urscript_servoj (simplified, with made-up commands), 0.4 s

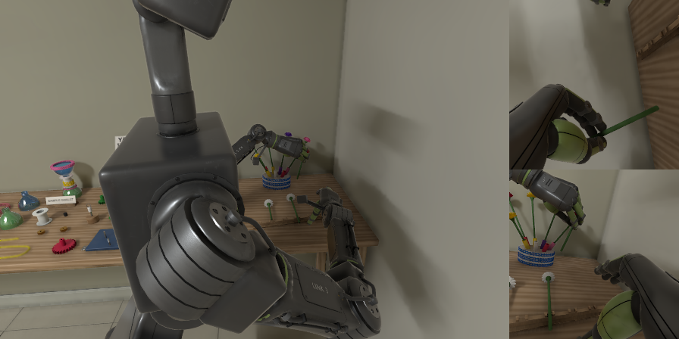R joints 45 -8 -73 69 57 -19 10, 405 316 116, -11 65 -75, 56 67 49, 96, tips 15 -12 123, 21 106 124, 4 106 125, -13 107 122, -28 104 102. L joints -7 41 42 97 -104 62 80, 448 568 193, 68 43 -59, -58 81 -7, 3, tips 15 -37 125, 24 -55 126, 6 -56 126, -10 -40 63, -22 -39 57. Torso joints 456. Base. Camera 63 -461 637, 16 90 -41, 98 -19 -4
right: servoj([0.7767, -0.1355, -1.2809, 1.2018, 0.9923, -0.3387, 0.1732])
right: rq_move(0)
right: set_thumb([0.015, -0.012, 0.123])
right: set_index([0.021, 0.106, 0.124])
right: set_middle([0.004, 0.106, 0.125])
right: set_ring([-0.013, 0.107, 0.122])
right: set_little([-0.028, 0.104, 0.102])
left: servoj([-0.1212, 0.7093, 0.7305, 1.7003, -1.8084, 1.0900, 1.3891])
left: rq_move(246)
left: set_thumb([0.015, -0.037, 0.125])
left: set_index([0.024, -0.055, 0.126])
left: set_middle([0.006, -0.056, 0.126])
left: set_ring([-0.010, -0.040, 0.063])
left: set_little([-0.022, -0.039, 0.057])
set_torso([0.456])
set_base([0.000, 0.000, 0.0000])

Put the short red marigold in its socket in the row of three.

left: servoj([-0.1946, 0.7197, 0.8115, 1.6726, -1.7418, 1.0820, 1.0247])
left: rq_move(254)
left: set_thumb([0.015, -0.041, 0.124])
left: set_index([0.023, -0.053, 0.125])
left: set_middle([0.006, -0.054, 0.125])
left: set_little([-0.021, -0.039, 0.057])
set_base([0.000, 0.000, 0.0001])
